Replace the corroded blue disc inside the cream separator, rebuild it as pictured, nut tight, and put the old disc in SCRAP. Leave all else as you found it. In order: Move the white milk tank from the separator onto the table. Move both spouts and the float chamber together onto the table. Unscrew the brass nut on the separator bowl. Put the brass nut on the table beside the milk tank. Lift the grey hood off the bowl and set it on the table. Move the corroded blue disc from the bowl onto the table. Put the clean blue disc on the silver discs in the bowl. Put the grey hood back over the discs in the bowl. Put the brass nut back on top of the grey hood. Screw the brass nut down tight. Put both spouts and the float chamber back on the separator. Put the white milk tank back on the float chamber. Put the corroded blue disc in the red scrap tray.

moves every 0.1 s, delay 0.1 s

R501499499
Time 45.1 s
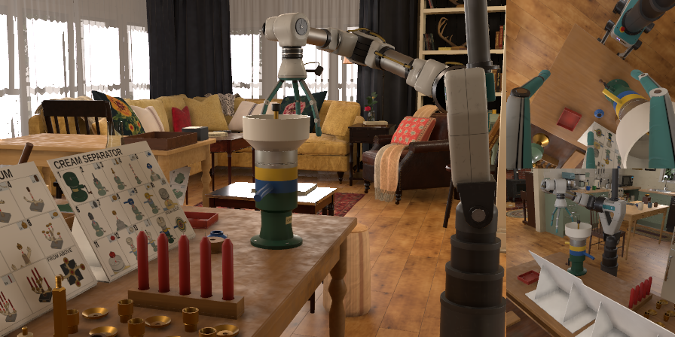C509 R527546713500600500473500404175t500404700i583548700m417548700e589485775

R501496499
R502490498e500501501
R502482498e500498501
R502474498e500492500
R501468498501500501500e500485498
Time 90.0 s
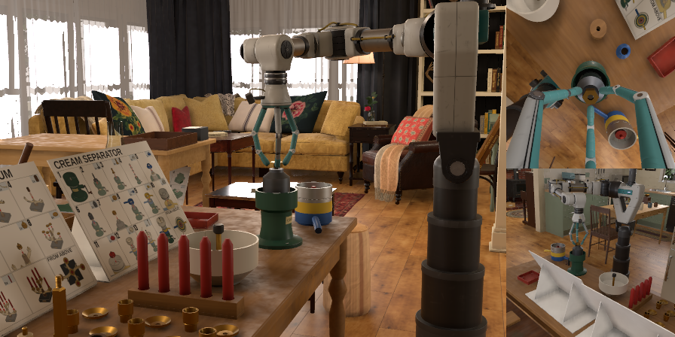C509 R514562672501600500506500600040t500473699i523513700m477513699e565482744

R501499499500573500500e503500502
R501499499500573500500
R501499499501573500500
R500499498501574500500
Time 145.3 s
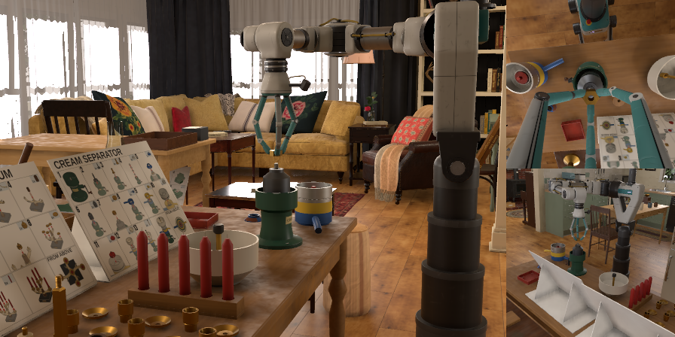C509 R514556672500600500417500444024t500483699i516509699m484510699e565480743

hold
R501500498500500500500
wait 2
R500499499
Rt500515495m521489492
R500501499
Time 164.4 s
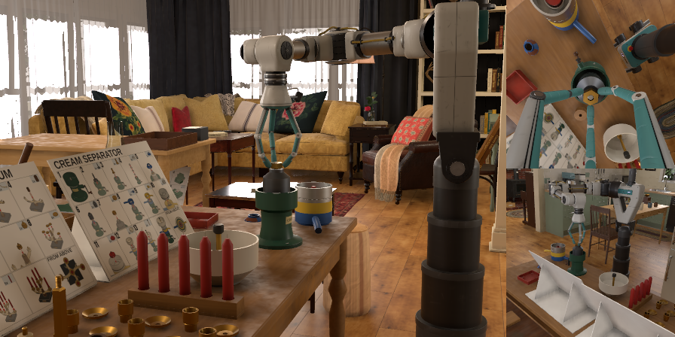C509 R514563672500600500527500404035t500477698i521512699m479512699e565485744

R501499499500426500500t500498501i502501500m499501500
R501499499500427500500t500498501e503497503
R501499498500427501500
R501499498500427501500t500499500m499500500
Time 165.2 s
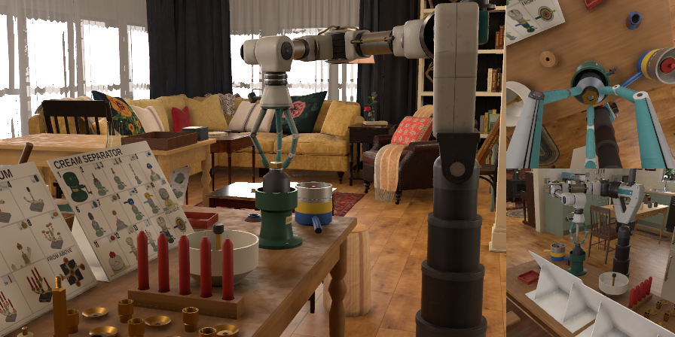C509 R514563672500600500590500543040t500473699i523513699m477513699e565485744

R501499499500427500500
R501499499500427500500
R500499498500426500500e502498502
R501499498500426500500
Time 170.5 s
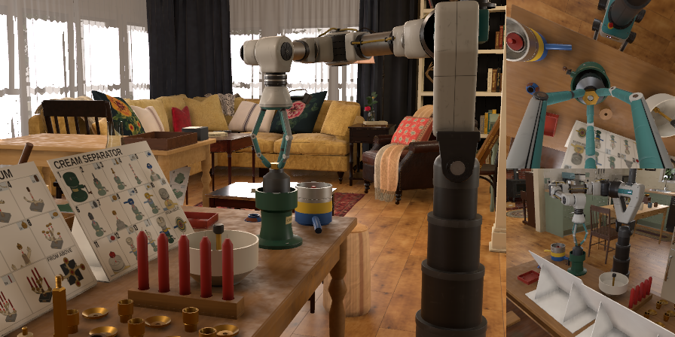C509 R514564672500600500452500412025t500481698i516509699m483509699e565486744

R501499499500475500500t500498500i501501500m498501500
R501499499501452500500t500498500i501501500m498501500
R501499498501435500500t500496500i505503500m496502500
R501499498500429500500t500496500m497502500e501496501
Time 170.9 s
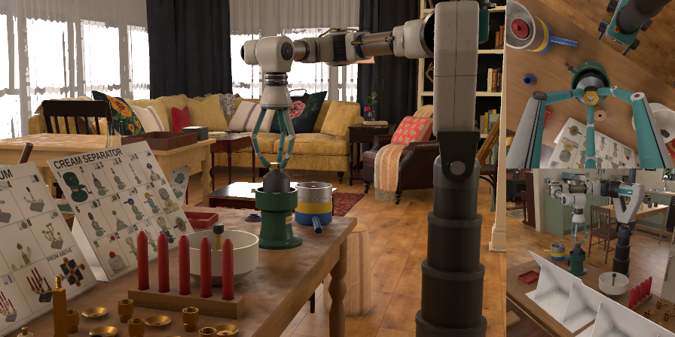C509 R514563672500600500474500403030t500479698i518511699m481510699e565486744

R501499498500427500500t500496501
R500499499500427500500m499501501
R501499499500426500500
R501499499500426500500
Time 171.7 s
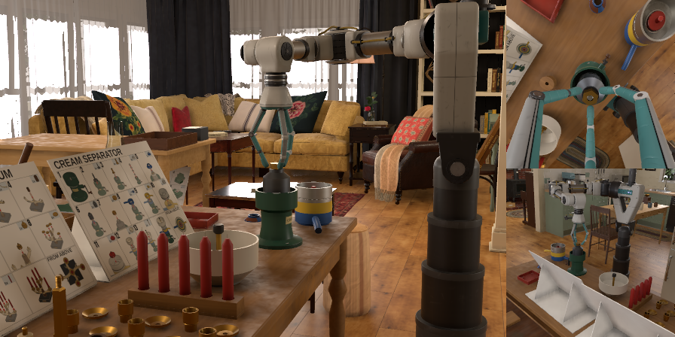C509 R514564672500600500600500500040t500473699i523514699m477513700e565485744

R501499498500426501500e502497501
R501499499500426500500
R501499499500426500500
R501499499500427500500
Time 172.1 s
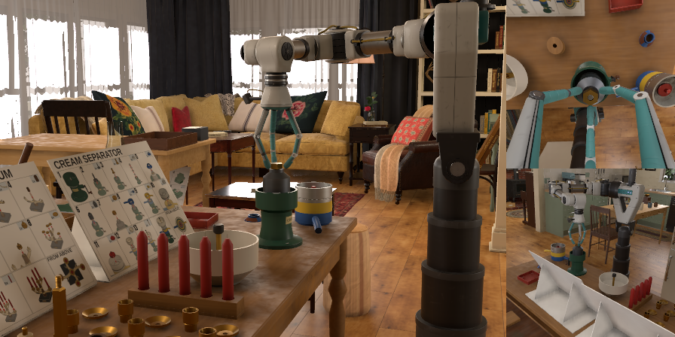C509 R514563672500600500572500569040t500473699i523514699m477513700e565484744

R501499499500427500500
R501499499500427500500e503498503
R501499498500426500500
R500499498500426500500
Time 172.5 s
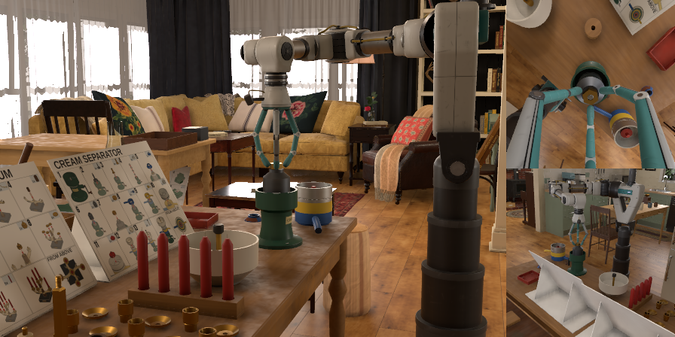C509 R514563672500600500494500600040t500473699i523514699m477513700e565484744

R501499498500426500500
R501499499500427500500e502499501
R501499499500427500500
R501499499500431500500
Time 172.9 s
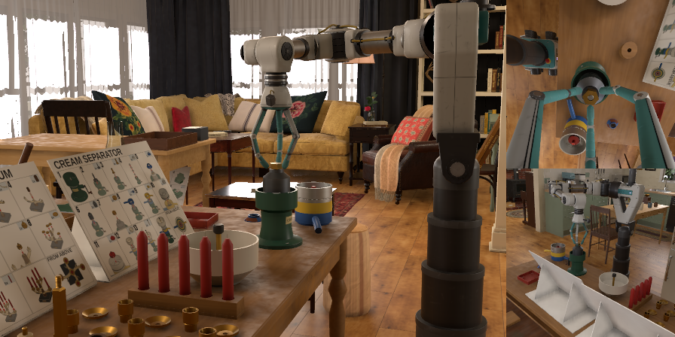C509 R514563672500600500420500559040t500473699i523514699m477513700e565484744

R500499499500451500500
R500499499500474500500
hold
hold
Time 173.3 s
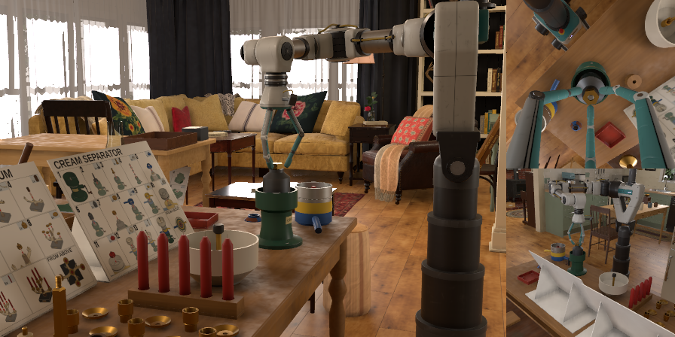C509 R514563672500600500400500500040t500473699i523514699m477513700e565483744

hold
hold
Rt500505500i496497500m506497500
Rt500511500i491494500m511494500
R501499498500501500500t500512500i490494500m510494500
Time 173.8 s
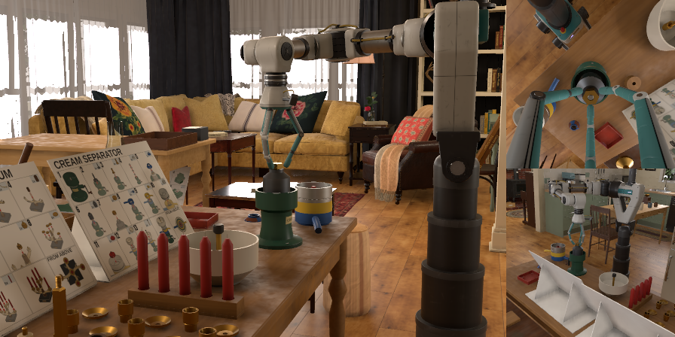C509 R514563672500600500400500499034t500477699i521512699m480511700e565483744

R501499498500505500500t500505500i496498500m501499500
R501499498500525500500t500506498i492496497m510494496
R501499499500547500500t500517493i478487490m524486489e501499500
R501499499500564500500t500528488i465480483m537478481
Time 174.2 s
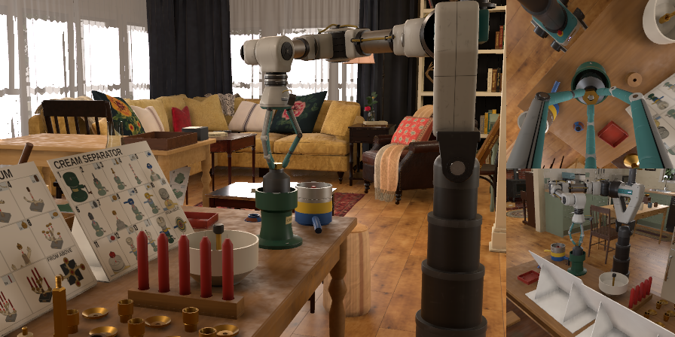C509 R514563672500600500401500514025t500481700i517510700m484510700e565484744

R501499499501570500500t500530487i463479481m539477479
R500498498501572500500t500529488m537477480
R500498499500572500500
R500498499500572501500e502500501
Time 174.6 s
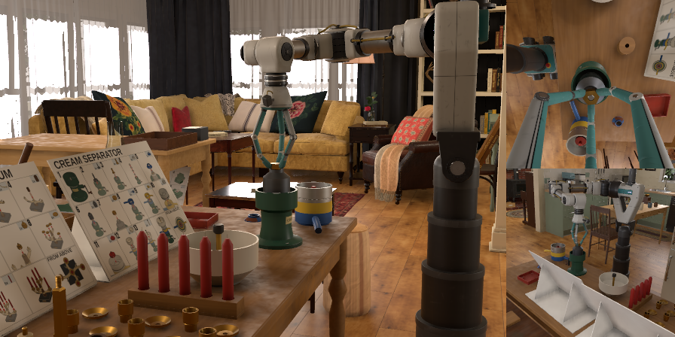C509 R514564672500600500442500582023t500483699i516509699m485510699e565484743

R500498499500572501500
R500498499500572500500
R500498499500572500500
R501498500500572500500e502501501
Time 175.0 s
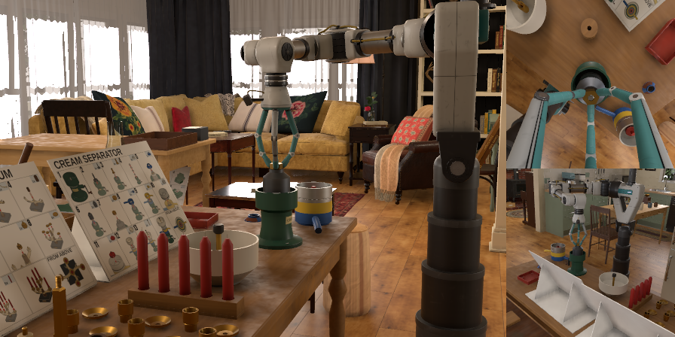C509 R514564672500600500523500597023t500483699i516509699m485509699e565484744

R501498499501572500500
R501498499500573500500
R501498499500573500500
R501498500500572500500e502500501
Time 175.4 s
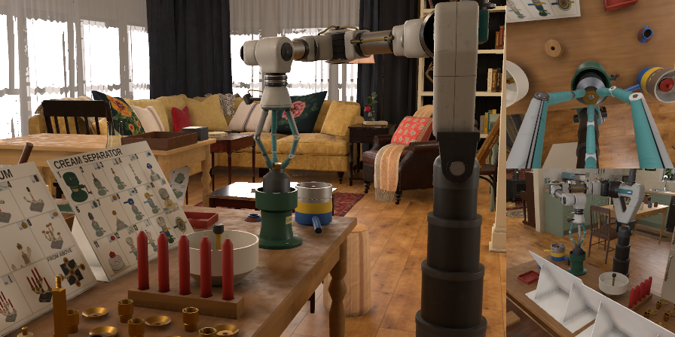C509 R514564672500600500589500546023t500483699i516509699m485509699e565485743

R501498499500572500500
R501498499501572500500
R502498499500570500500
R502498499500556500500
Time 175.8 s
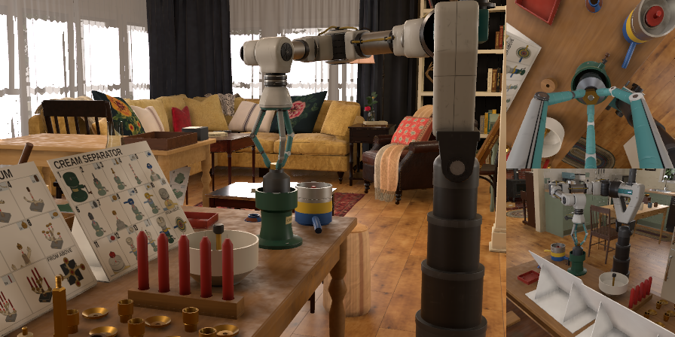C509 R514564672500600500593500464023t500483699i516509699m485509699e565485744

R502498499500541500500t500528489i463480481m537476480
R502498499501529500500
R501498499501524500500e500498500
R501498499500523500500
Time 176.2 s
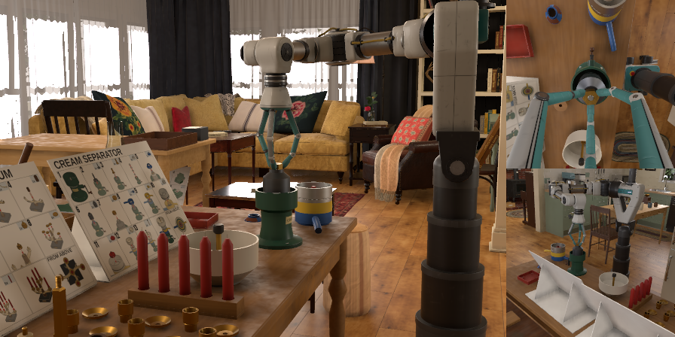C509 R514564672500600500564500424023t500483699i516509699m484509699e565486744

R501498499500523500500
R502498499500523500500
R502498499500523500500
R502498499500523500500
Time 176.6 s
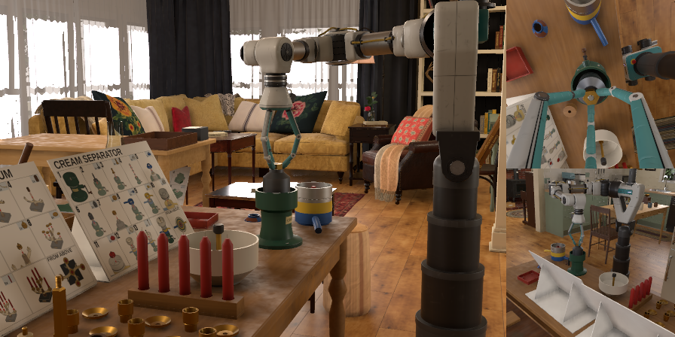C509 R514564672500600500542500409023t500483699i516509699m485510699e565486744

R502498499500523500500i461482481
R502498499500523500500
R502498499501523500500i460484481m534473481
R502498498501519500500
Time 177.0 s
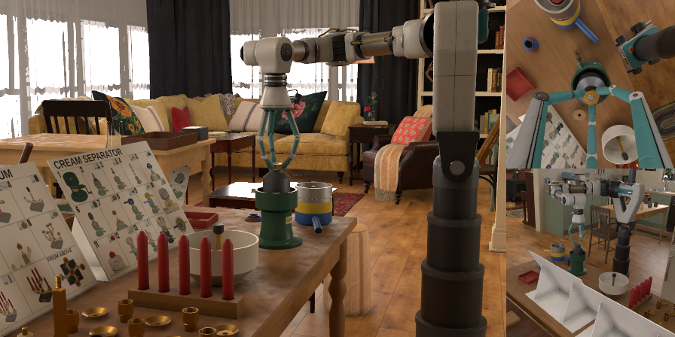C509 R513564672500600500516500401023t500483699i518507699m487512699e566486744

R503498498500514500500i458486481m531470481
R503498498500510500500i456488481
R502499499500500500500i455490481m528468482
Ri455491480m528467481
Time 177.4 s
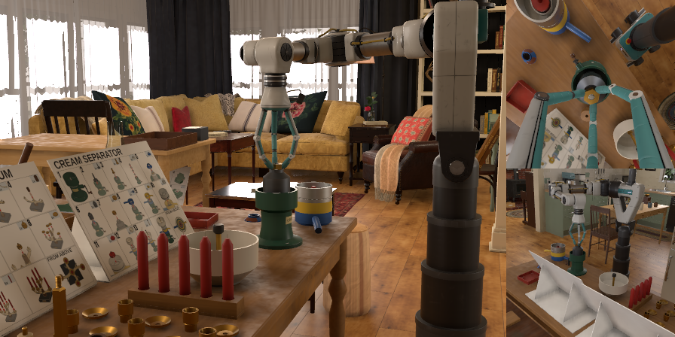C509 R513564672499600500500500400024t500483699i520505699m489513699e565487744

hold
Ri454491480m528466481
hold
Rt501525490i459487482m529473482
Rt500512496i481495494m513487494
R501498499500500500500t500499500i500500501m500500501
Ri501501500m499500500
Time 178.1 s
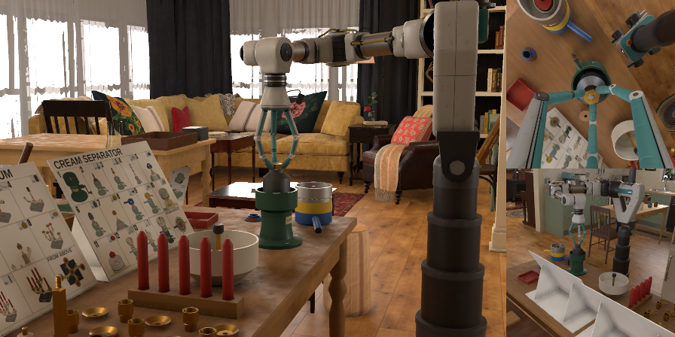C509 R513564672500600500504500400024t500483699i520506699m489512699e565487744

R501499499501499500500t500499500m498500500
R501499498t500498500i501501499m498500499
R501499498500498500500t500497500i502502500m497501500
R501491498500498500500t500489500i507507500m488503499
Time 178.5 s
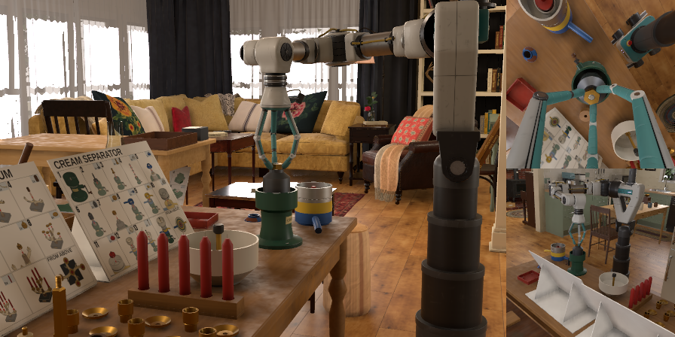C509 R513564672500600500505500400029t500480699i522507699m486514700e565487743

R501479499500498500500t500485500i510510500m484505500
R504468505500495500500t500483500i513511500m482506500
R509462513500492500500t500484500i514510500m484507500
R517471528500489500500t500483501i514509500m485507500
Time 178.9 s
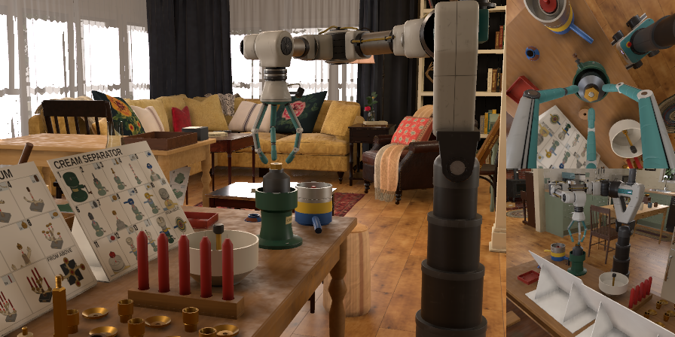C509 R513559672500600500508500400060t500463699i533518699m470519699e566484744

R523486541500488500500t500483501i514509500m485508500
R529503550500488500500t500483500i515509500m485508500
R531512554500488500500t500484500i515509500m485508500
R532516556501488499500t500487500i512507500m487507500e563504527
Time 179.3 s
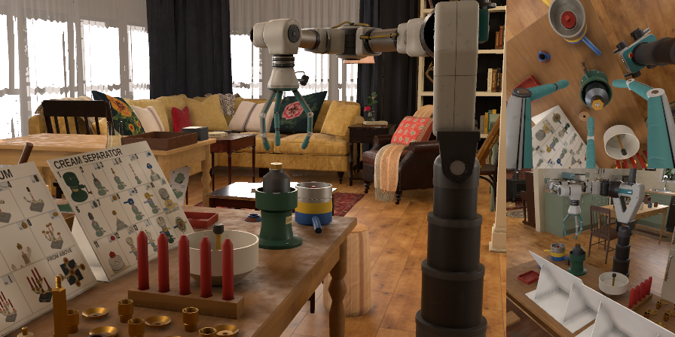C509 R520552685499600500521500402105t500441700i551529700m450529700e578482752

R532518556501488499500i506504500e563502522
R532518556501489499500
R532519556501489500500
R532521555500489500500
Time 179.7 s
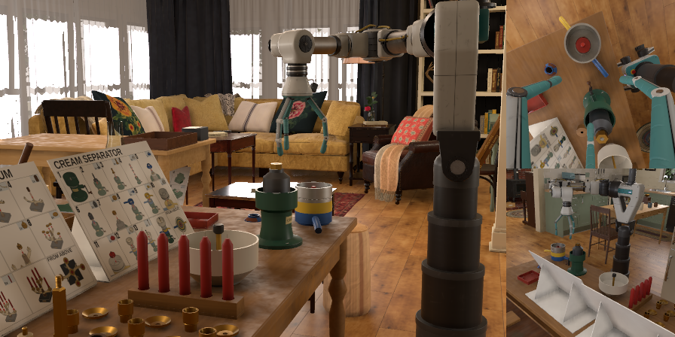C509 R531559705500600500535500406131t500428700i562536700m437536700e600483760

R531524553500488500500
R526534545500490500500
R520544535501493500500
R513547521
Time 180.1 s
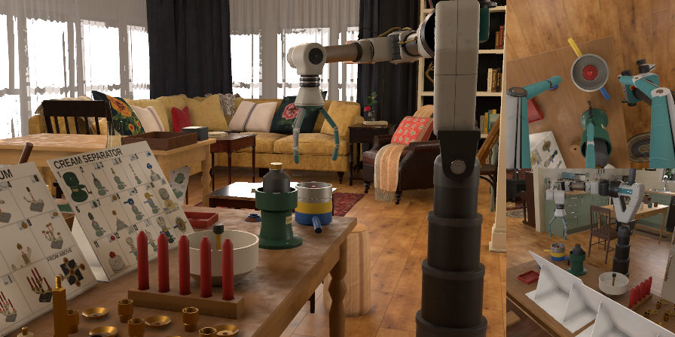C509 R541567723500600499547500412132t500428700i562536700m437536700e620485763

R507541510
R503526503
R501513499
hold
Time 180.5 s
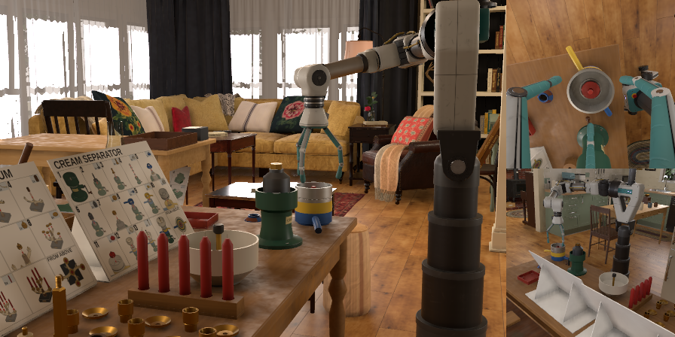C509 R544582729500600500549500413132t500428700i562536700m437536700e623488763

hold
hold
hold
R501507499e502508500
R501517499
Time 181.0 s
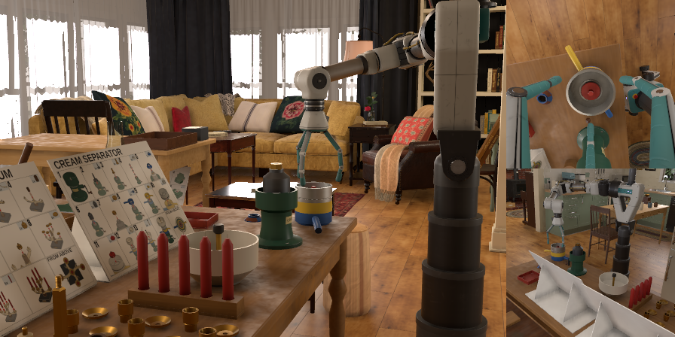C509 R544583729500600500549500413132t500428700i562536700m437536700e623488763

R501531499
R500541499
R501548499
R501549499
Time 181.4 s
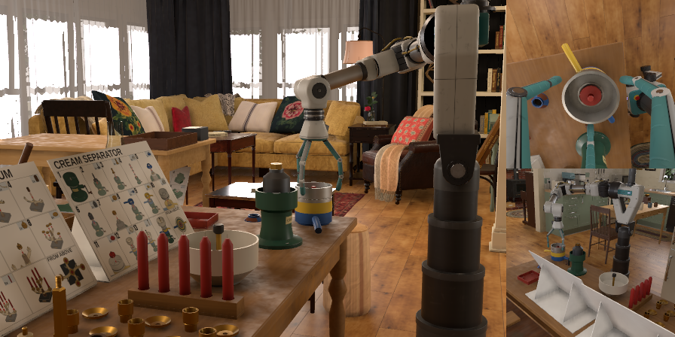C509 R544592729500600500549500413132t500428700i562536700m437536700e621492763

R501540500
R501529499
R501516499
hold
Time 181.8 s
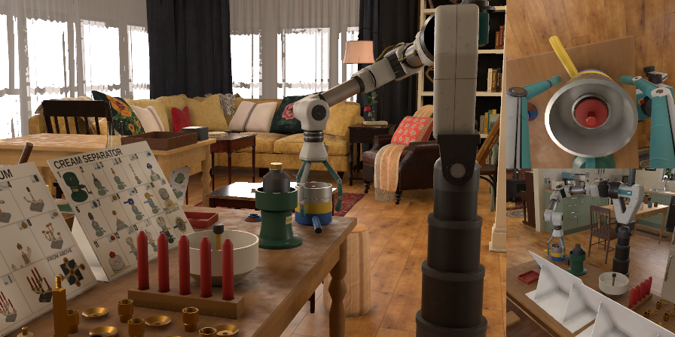C509 R544607729500600500549500413132t500428700i562536700m437536700e618496762

hold
hold
hold
Rt500504500i496497500m505498500
Rt500510500i491495500m509495500
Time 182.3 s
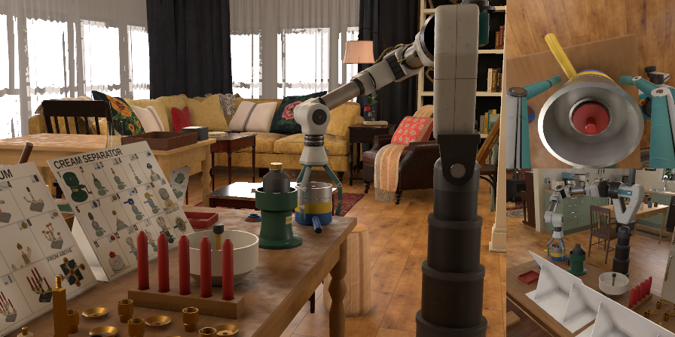C509 R544609729500600500549500413131t500428700i562536700m437536700e617497762

Rt500511500i490494500m510494500
Rt500511500i490494500m510494500
Rt500511500i490494500m510494500
Rt500503500i501500500m499500500
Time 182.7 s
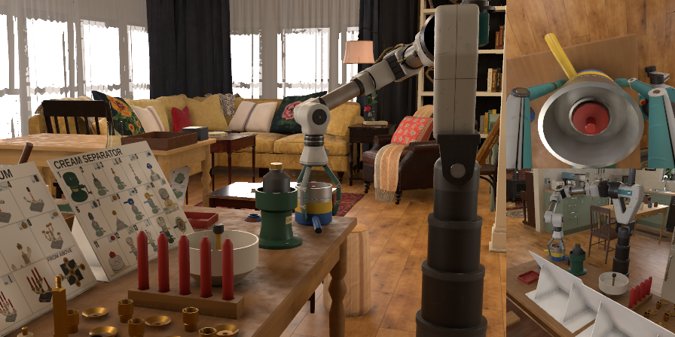C509 R544609729500600500549500413107t500441700i552530700m447531699e617497762

Rt500506500i490495500m510494500
Rt500515499i479488499m522488499
Rt500522498i470483497m531482497
Rm530483497
R501492499
R501480498
R500462498
R499444496
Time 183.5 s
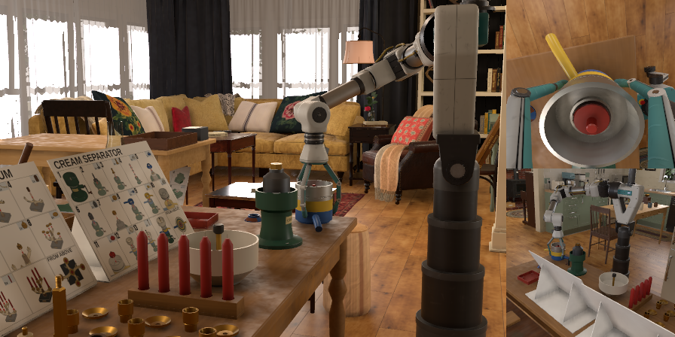C509 R544606729500600500549500413105t500443699i551530700m448530700e618497762

R498432493
R495427488e508481502
R492428483e499484501
R489432476500501499500i470484497m530483497e490486501
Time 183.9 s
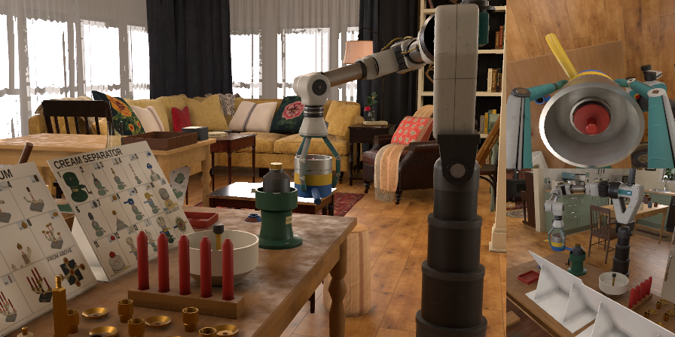C509 R543585727499600500549501413105t500443699i551530700m448530700e622491763

R485436469500504499500e479489500
R482441462500507499500e468491498
R478446457500509500500e460490496
R476452452500510500500
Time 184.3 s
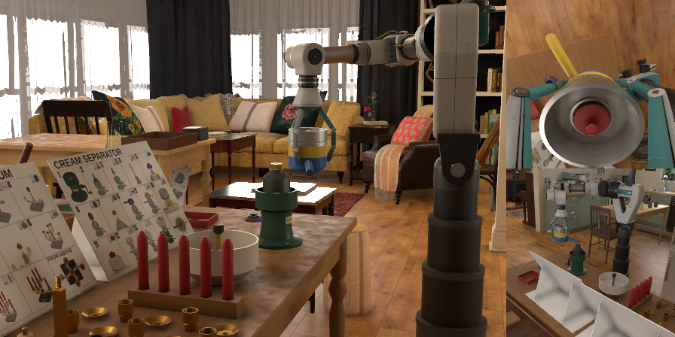C509 R538564717500600501545501410104t500444699i551530700m448530700e615487763

R474457448500511500500
R473461445499511500500
R472463444499510500500
R472465443499509500500
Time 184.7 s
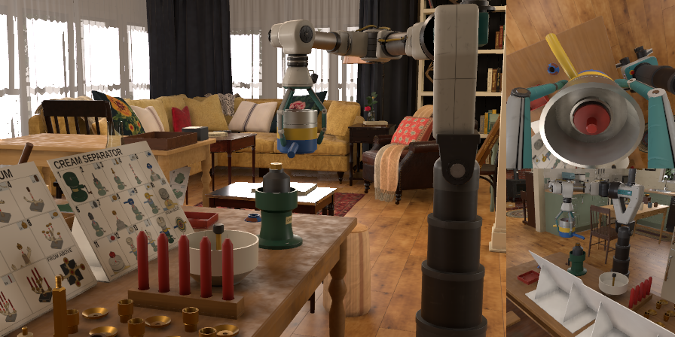C509 R529550700500600501533501406104t500444699i551530700m448530700e596484759

R472466443500509500500e443487474
R472468444500510500500e446483471
R475478450500509500500i470485497m531484497
R481495460500507501500
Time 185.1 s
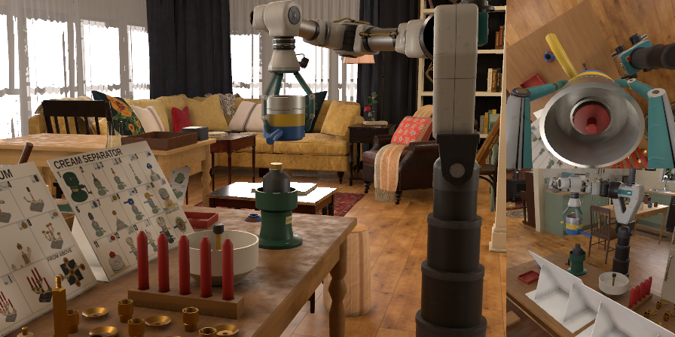C509 R517538679500600501521501402104t500444699i551530700m448530700e570478747

R488519473500504501500
R494542486
R499557495499501500500
R501564499
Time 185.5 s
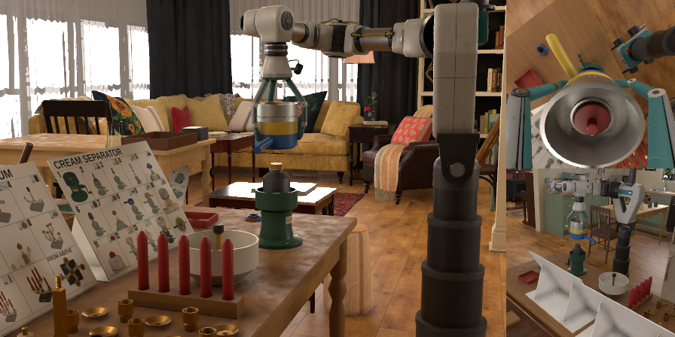C509 R514547672500600501517501401104t500444699i551530700m448531700e565480743

R502559500
R501548499t500519499m530485497
R501532498
R501515498
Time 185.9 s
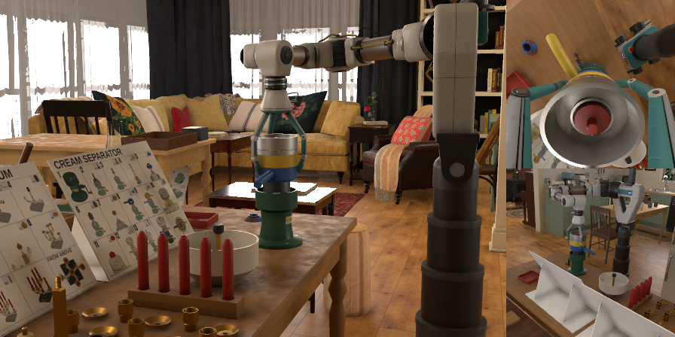C509 R514568672501600500517500401104t500444699i551530700m448531700e565491744

hold
hold
hold
R501498499
R501500500
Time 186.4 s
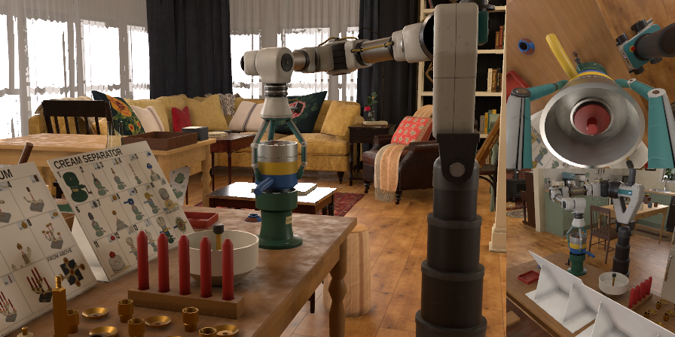C509 R514570672500600500517500401104t500444699i551530700m448531700e566493743

R502504500
R502508500e503503502
R501509499e503501503
R500508499
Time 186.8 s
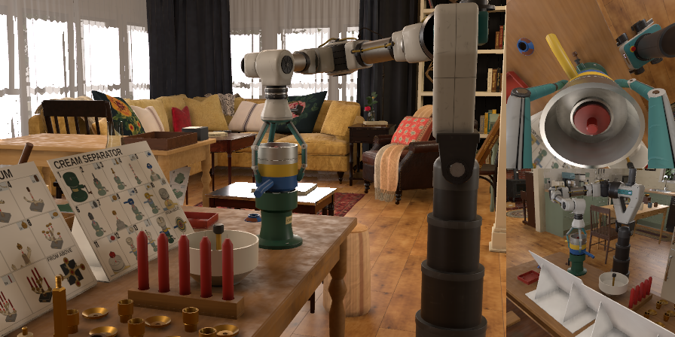C509 R514572673500600500517500401104t500444699i551530700m448531700e566494744

Ri469485496
hold
Ri469486497m531485497
hold
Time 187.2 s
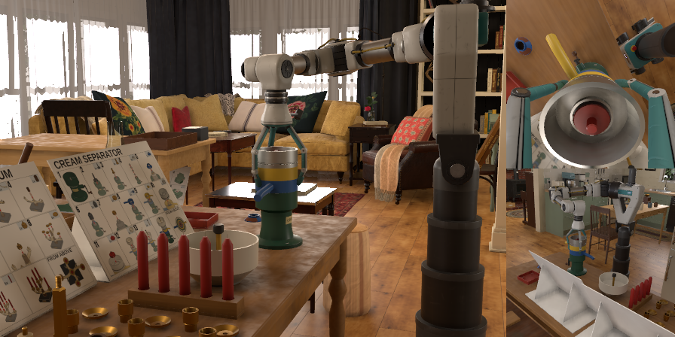C509 R514575673500600500517500401105t500444699i551530700m448531700e566494744

hold
R501497499
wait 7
R501500499t500513499i479490498m522490498
R501501498500499500500t500504500i494497500m506497500
Rt500499500i501500500m499500500
Rt500499500i501501500m499501500
R501501498501499500500t500498500i501501500m499501500
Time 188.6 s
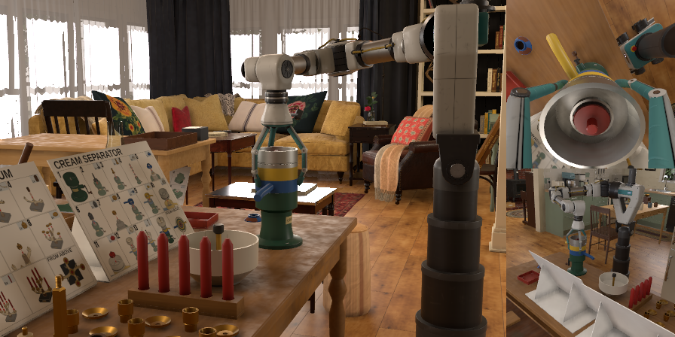C509 R514575673500600500517500402107t500443699i552531700m446531699e566494744

R501498499t500498500i502501500m499501500
R501488499t500492500i505503500m495503500
R501473499500501500500t500487500i510505500m491505500
R501456499t500484500i513507500m487507500
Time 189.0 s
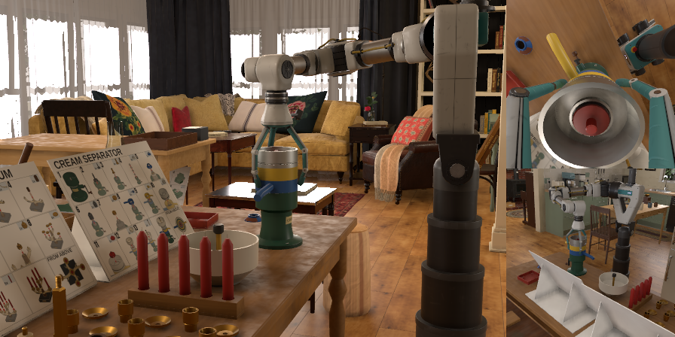C509 R514574673500600501518501402114t500438699i555533700m444533699e566494744

R500442498t500484500i515507500m486508500
R500434498500501500500t500484500i515508500m485508500
R500433496t500484500i515508500m485508500
R497444488t500485499i514508497m486508497
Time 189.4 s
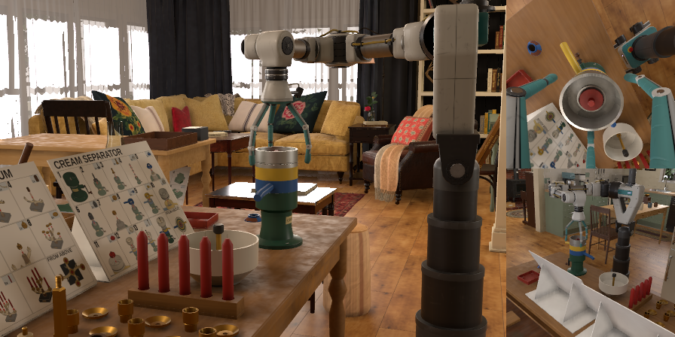C509 R514557673500600500517500401157t500416699i574543700m426543700e566486744

R492459478t500485495i514508493m487508493e483478486
R484481462t500490495i508505495m492505494
R477497450i504502498m497502498
R474509441
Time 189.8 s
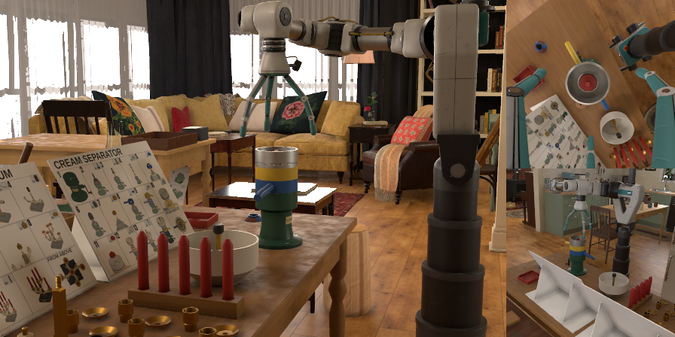C509 R512542667500600500516500401175t500396695i591553694m409553694e560478739

R473514438
R474515437
R474515438
R473515438
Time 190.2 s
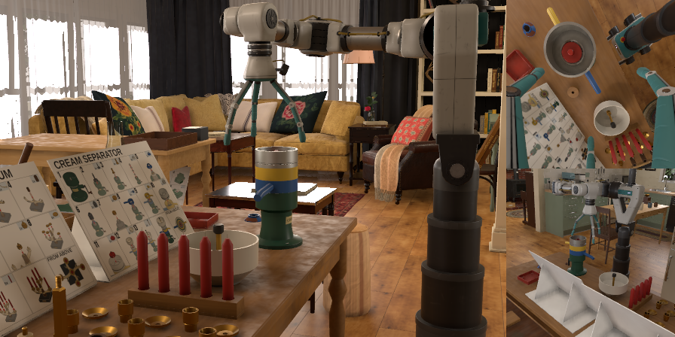C509 R502546646501600500517500401175t500395694i591553695m409553694e545480723

R473515438
R473515438
R473515438
R474515438
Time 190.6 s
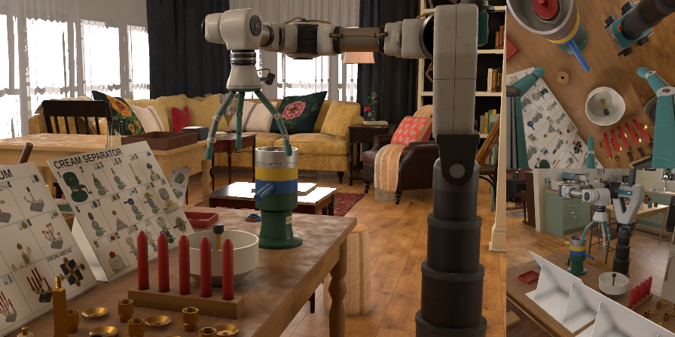C509 R492551626501600501516500401175t500395694i591553695m409553694e534482703

R474516438
R475519442
R478524448
R485537464
